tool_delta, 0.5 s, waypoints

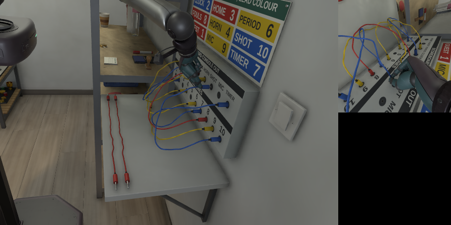R 148 329 774, 68 73 -8, -27 35 90, 0, tips 18 37 124, 16 52 126, 6 44 70, -10 40 62, -21 40 56. Base. Camera 607, 7 51 86, 99 -13 0

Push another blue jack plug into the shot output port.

R485498512501499500500t498507498i502492497m500501497r500501498l500501498
